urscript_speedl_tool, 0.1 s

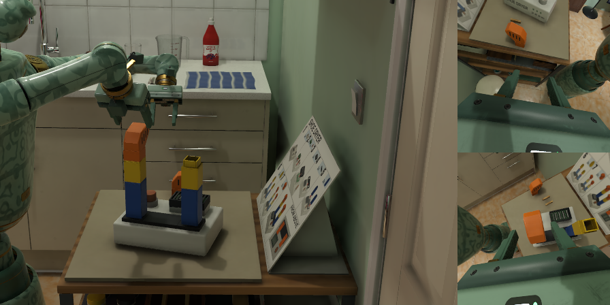R -217 465 1465, 15 80 58, 97 0 -25, 68. L -195 620 1955, -1 71 -71, -100 0 1, 57. Base. Camera 794, 1 35 94, 100 -2 0

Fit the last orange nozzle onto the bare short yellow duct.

speedl(in_tool([0.188, -0.022, 0.049, -0.41, 0.01, 0.53]), a=5) # right
rq_move(99) # right
speedl(in_tool([0.000, 0.000, 0.000, 0.00, 0.00, 0.00]), a=5) # left
rq_move(124) # left
set_base([0.000, 0.000, 0.00])
